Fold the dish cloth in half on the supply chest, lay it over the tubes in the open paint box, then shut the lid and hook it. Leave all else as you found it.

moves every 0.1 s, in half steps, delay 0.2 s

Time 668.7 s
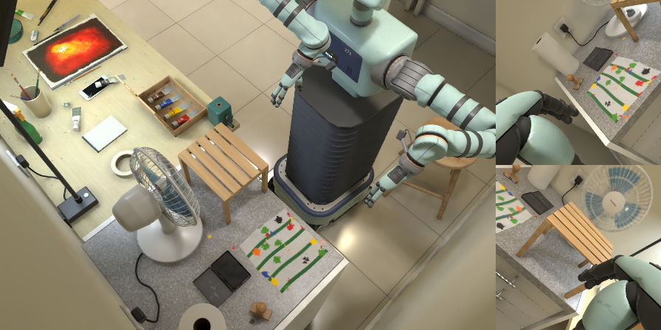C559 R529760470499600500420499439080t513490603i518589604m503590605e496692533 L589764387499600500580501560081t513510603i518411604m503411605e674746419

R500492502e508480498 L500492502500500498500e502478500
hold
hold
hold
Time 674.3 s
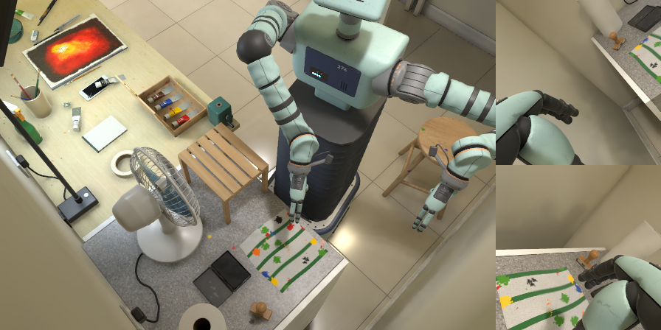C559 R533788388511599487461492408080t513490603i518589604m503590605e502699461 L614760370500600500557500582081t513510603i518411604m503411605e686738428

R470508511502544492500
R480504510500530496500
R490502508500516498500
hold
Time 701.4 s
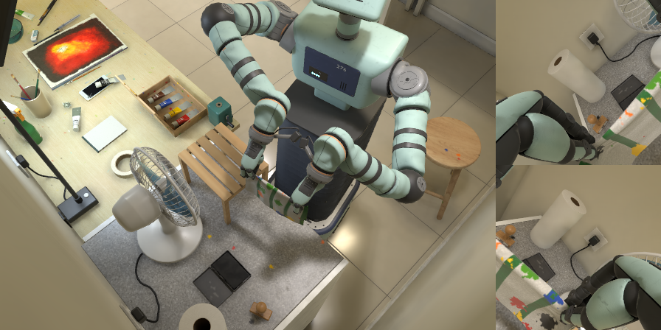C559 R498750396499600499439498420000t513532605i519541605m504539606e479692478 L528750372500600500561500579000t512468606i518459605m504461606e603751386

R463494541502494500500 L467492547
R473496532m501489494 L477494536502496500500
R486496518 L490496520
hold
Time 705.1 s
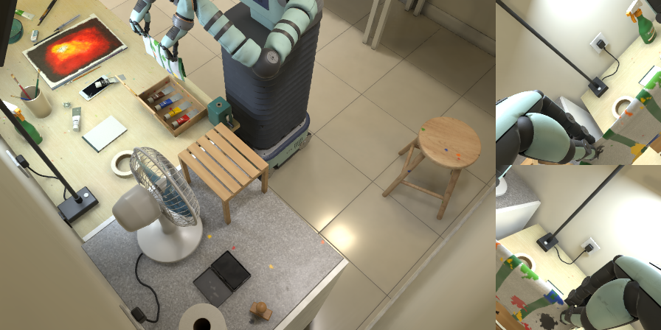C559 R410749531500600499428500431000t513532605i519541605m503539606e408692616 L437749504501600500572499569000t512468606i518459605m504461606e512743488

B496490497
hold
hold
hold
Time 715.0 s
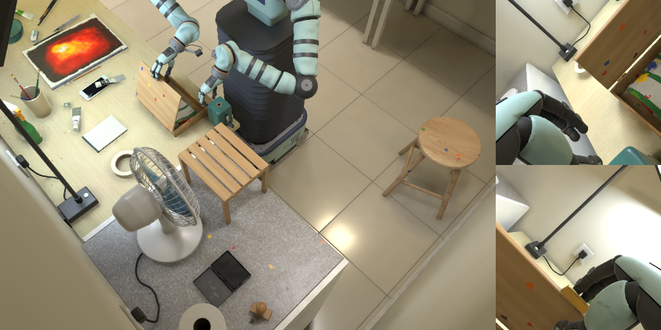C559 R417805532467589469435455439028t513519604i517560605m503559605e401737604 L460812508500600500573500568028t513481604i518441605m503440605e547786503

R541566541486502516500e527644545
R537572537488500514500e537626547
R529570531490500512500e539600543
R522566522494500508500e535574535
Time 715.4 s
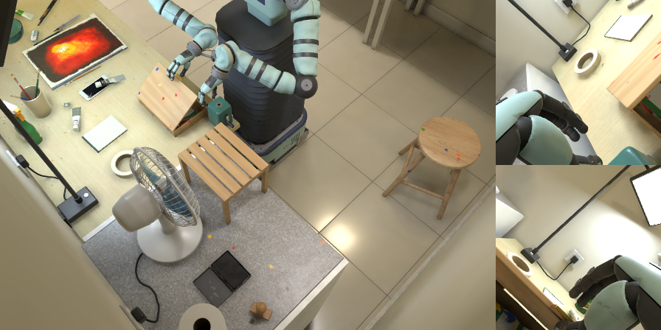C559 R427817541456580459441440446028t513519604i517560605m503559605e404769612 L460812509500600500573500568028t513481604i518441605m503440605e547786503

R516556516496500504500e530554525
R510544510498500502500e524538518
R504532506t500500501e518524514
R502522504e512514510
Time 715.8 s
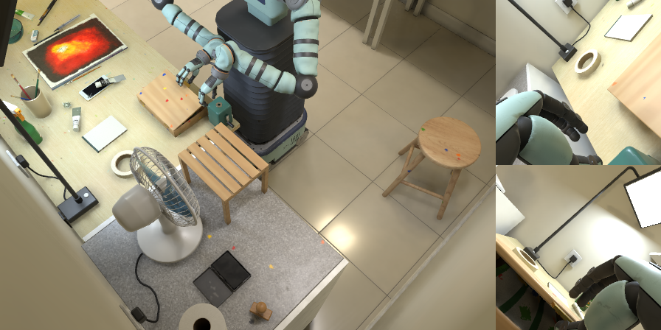C559 R432832546451575455445433450028t513519604i517560605m503559605e412787620 L460812509500600500573500568028t513481604i518441605m503440605e547786503

R502512504e508510506
R502506502e504510506
R500504502e504508508
R500502502e504506508
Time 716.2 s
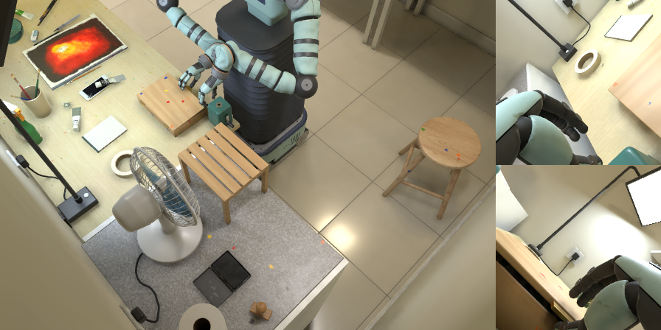C559 R433838546451574454445433450029t512518605i517560605m503559605e415791623 L460812509500600500573500568028t513481604i518441605m503440605e547786503

R500502502t500501499
R500502502
R500502502t501502499
R502502502
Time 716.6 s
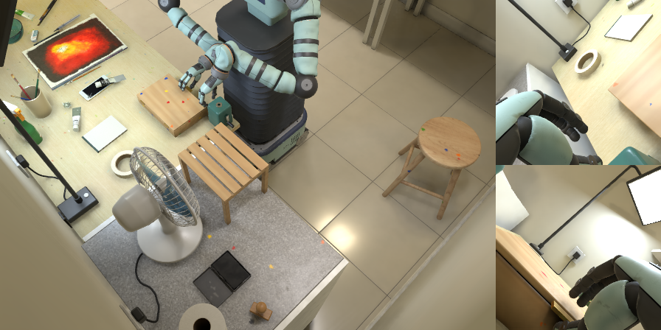C559 R433839546451574455445433449029t513518605i517560605m503559605e416793624 L460812509500600500573500568028t513481604i518441605m503440605e547786503

Rt500501500
R500498502t500499500
hold
hold
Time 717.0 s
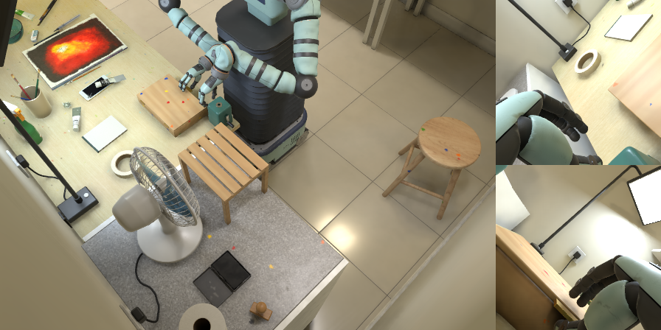C559 R433840546451574455445433449028t513519604i517560605m503559605e416793624 L460812509500600500573500568028t513481604i518441605m503440605e547786503

R510498510498500502500t500497500i500503500m500504500 L484504514t500503500i500497500m500497500
R516498518496500504500t500491500i500508500m500509500 L466512523t500509500i500491500m500492500
R510496526494500506500t500486500i500513500m500514500 L449518531t500514500i500486500m500487500
R499496534494500506500t500486500i500514500m500514500e501516536 L441520539t500515500i500486500m500486500
R483494536494500508500t500490500 L437522541i500490500
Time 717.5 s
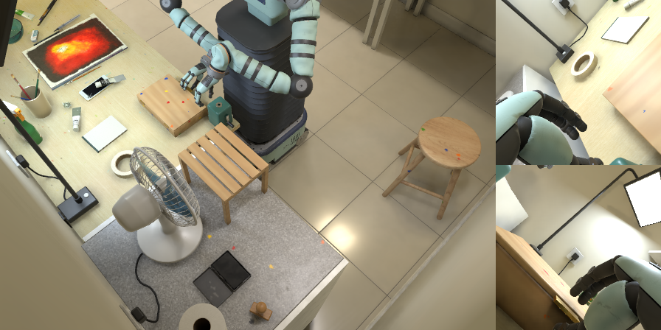C559 R435840549450573453447431451038t513514604i517565605m503565605e417795625 L455814512500600500573500568037t512485605i518436605m503435605e542788505

R471494537492500508500 L437522541
R465494535492500508500 L437524541
R465494533494500508500e483496542 L439526539
R469496531494500506500 L445536537
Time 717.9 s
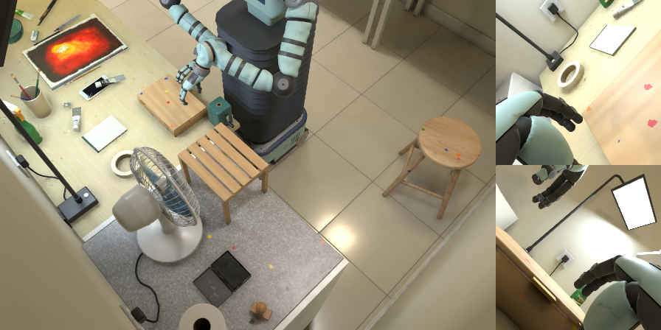C559 R430839556446567449451426454061t513503604i517576605m503576605e415796633 L441820520501600500573500568061t512498605i518424605m503424605e528792510

R471498527494500506500 L453546535
R478506518496500506500e498502524 L469550527
R484512508e504508518 L482550518
R492512502 L490540512
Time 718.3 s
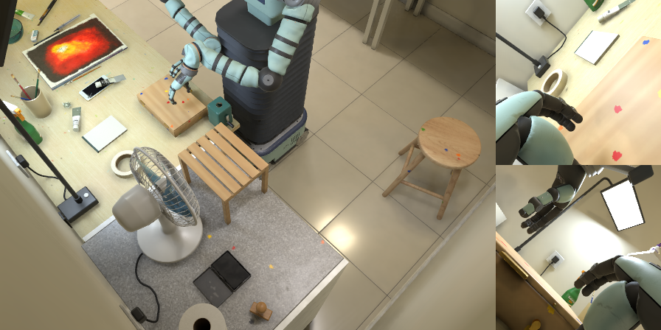C559 R423839562443562447454422458062t513502604i517577605m503577605e412795641 L429829528501600500573500568062t512498604i518423605m503423605e517794518

R496510498 L496526506e496498502
L500510504
L502500502
hold
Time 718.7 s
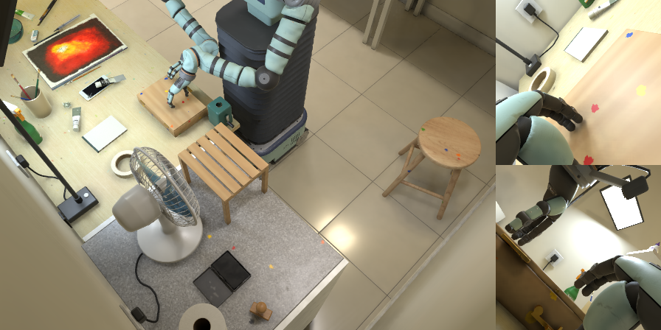C559 R421842563442562446455421458062t513502604i517577605m503577605e413796644 L427837530501600499573500568062t512498604i518423605m503423605e514795520

hold
hold
hold
L502498500
R502498498 L502498498
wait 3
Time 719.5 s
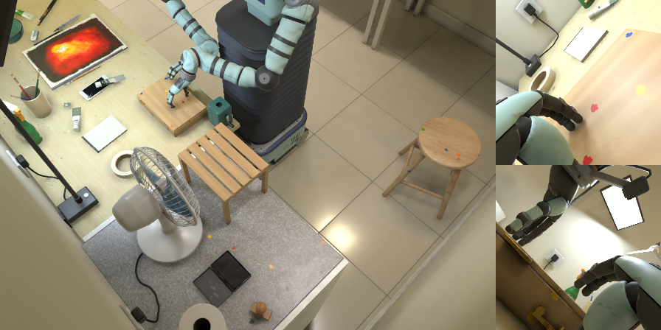C559 R421842562442562446455421458062t513502604i517577605m503577605e413796643 L427837530500600500573500568062t512498604i518423605m504423605e515794520

L502502500
L502506500
L502508502
L502510502
hold
Lt501500500
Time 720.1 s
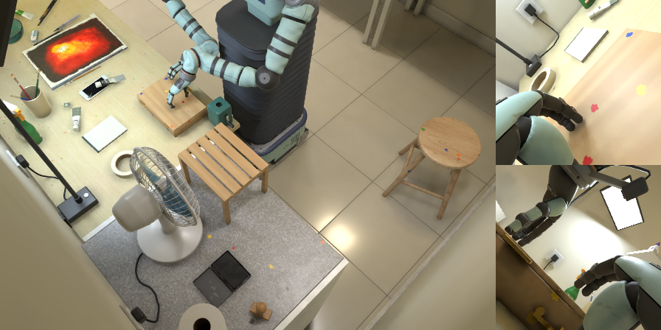C559 R421842562442562446455421458062t513502604i517577605m503577605e413796643 L427838530500600499573501568062t512498604i518423605m503424605e514794520

L504512500
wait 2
R496498496 Lm500499501
R492500492 Lt501499500
R492500490
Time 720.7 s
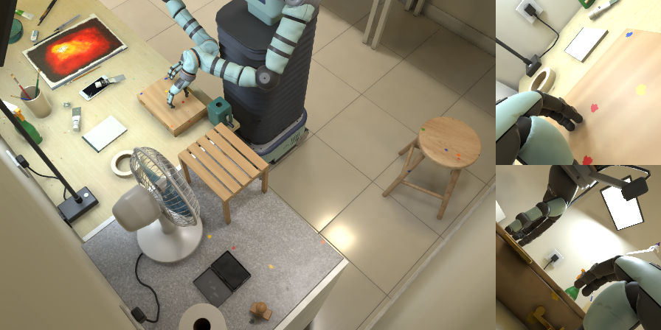C559 R421842562442562446455421458062t513502604i517577605m503577605e413796643 L427838530500600499573501568062t512498604i518423605m503424605e514794520

R492498490 Lm500499502
R492498492 Lt501499501
R492500492
R490498490 Lm500498502
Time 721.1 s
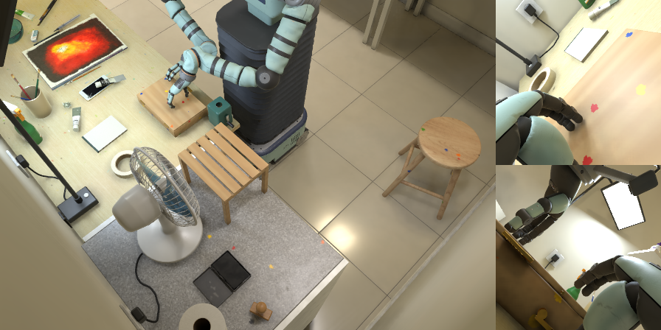C559 R419842560442562446455421458062t513502604i517577605m503577605e413796642 L427838530500600499573501568062t512498604i518423605m503424605e514794520

R490496492 L502512500t502499500
R492492494
R492488496t500503501
R494484496t500504501
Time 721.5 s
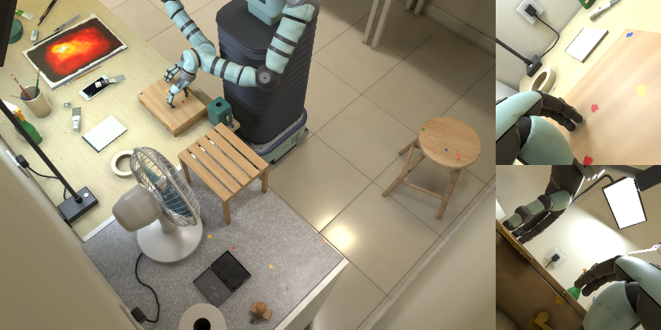C559 R417842559443562446455422458065t513499604i517577605m503577605e412795641 L427838530500600499573501568062t512498605i518423605m503424605e514794520

R498482498t500506501
R498482500t500508501
R500484498t501509501 Lm500497501
R502484496t501509501e494492494
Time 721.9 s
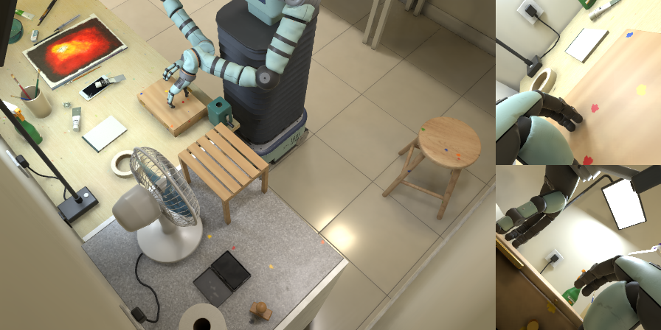C559 R417840559443562447455422458067t512497604i517577605m503577605e411794641 L427838530499600499573501568062t512498604i518423605m503424605e514794520

R502484496t501509501
R504484496
R506486494t502507500
R508488492 Lm500496501
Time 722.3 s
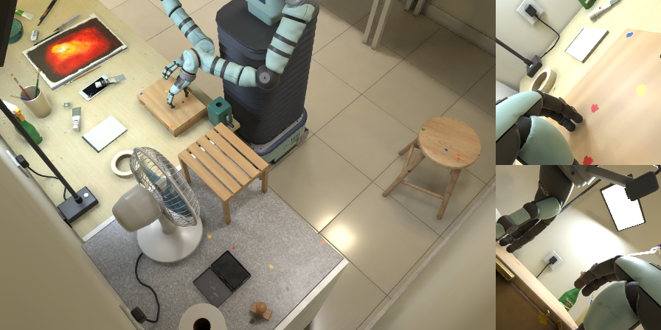C559 R417837558443562446455421458061t512502605i517577605m503577605e410793641 L427838530500600499573501568062t512499604i518423605m504424605e514794520

R508488490t503504500 Lt502498501
R508488490498500500500t504503500
R510490490t504502500
Rt504502500
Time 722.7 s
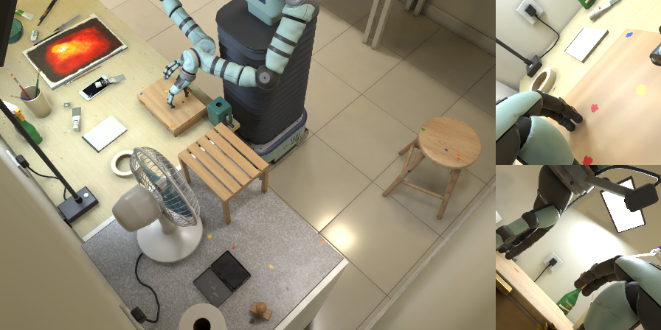C559 R418835557442562446455421458059t511505604i517577605m503577605e410793640 L427838530500600499573501568062t512498605i518423605m503424605e514794520

Rt505501500
L502510502t502498500
Rt506500501
Rt506499501i500501500m500502500 Lt503502500i500496500m501491501
R500496506t507495501i500504500m500504500 Lt503503500m501490501
R498496516t507495500 L502506500t503504500m501490501
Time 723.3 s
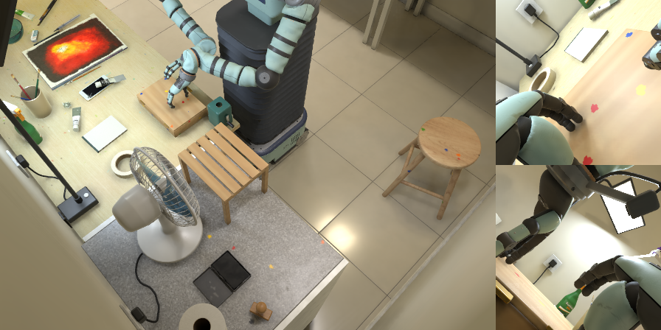C559 R419834556442561446455421458060t511504604i517577605m503577605e410793640 L427838530500600499573501568062t512498605i518423605m503424605e514794520

R500496526t506494500 L502490500t502504499m500489500
R501492532 L502472500502500500500t500503500
R499478534504500496500t497498500e482484526 L504450498t498501500m500500499
R493462536508500492500t495500500e469468527 L510438494502500500500m500505500
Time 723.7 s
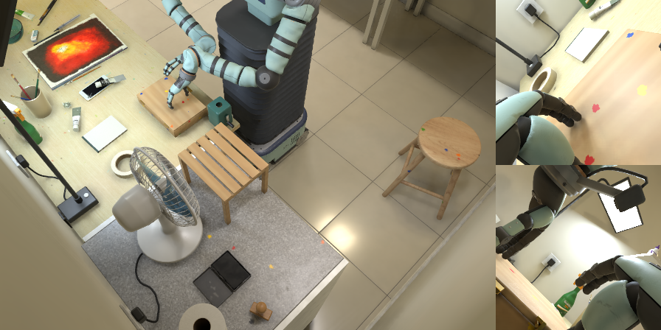C559 R419834560443562446455421458069t517498605i518580605m503580605e409793643 L427836530500600499573500568072t515502605i518420605m504414606e515794520

R485452536510500490500e465460533 L518432484m500506500
R481448534510500488500e465454535 L526430474
R483450528510500488500e469456529 L526440474
R486456522510500490500e476460524 L524450476
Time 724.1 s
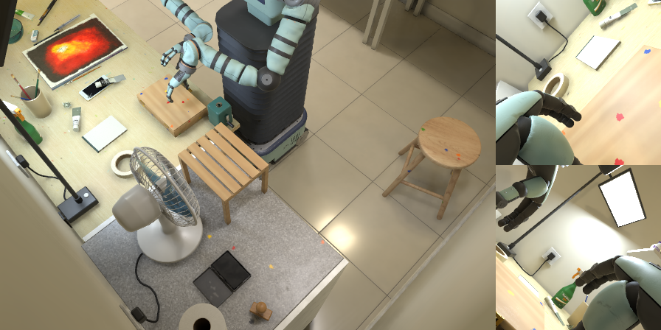C559 R416826568447569450450427453070t513498605i518580605m503580605e404787650 L429823527500600501573500568071t513502605i518419605m504418605e515793517

R488466518508502492500e482468520 L520460480
R492474514506502494500 L514470486
R496484508 L508484494
R500494504 L504494498
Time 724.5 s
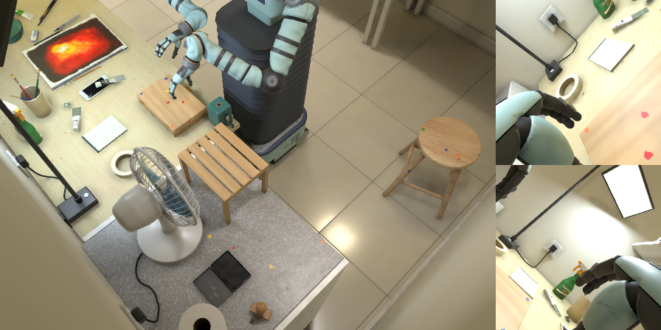C559 R413818573453576455444435448070t513498605i518580605m503580605e398778656 L434813522500600501573500568071t513502605i518419605m504419605e519791513

hold
hold
hold
hold
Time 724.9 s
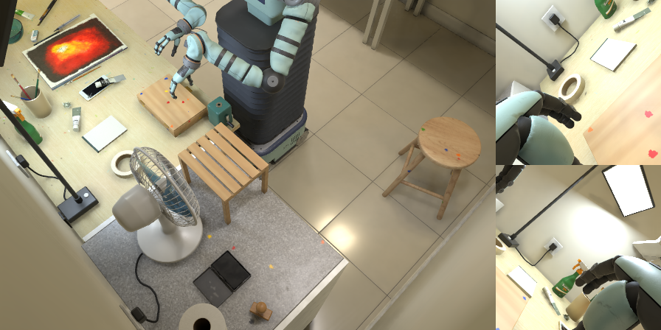C559 R413817574453577456444436448070t513498605i518580605m503580605e397776657 L434812522500600501573500568071t513502605i518419605m504419605e519790513

hold
hold
hold
hold
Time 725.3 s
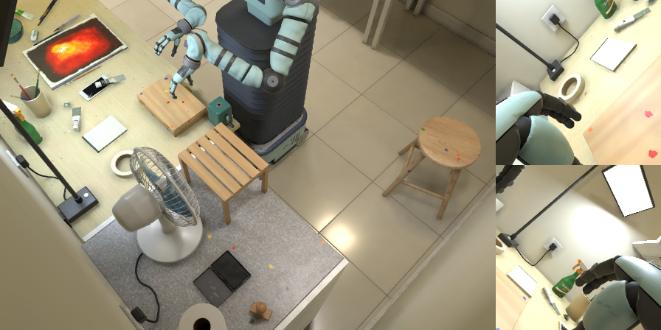C559 R413817574453577456444436448070t513498605i518580605m503580605e397776657 L434812522500600501573500568071t513502605i518419605m504419605e519790513

hold
hold
hold
hold
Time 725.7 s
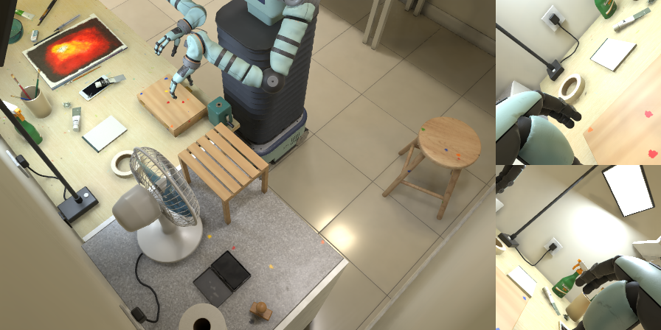C559 R413817574453577456444436448070t513498605i518580605m503580605e397776657 L434812522500600501573500568071t513502605i518419605m504419605e519790513

done
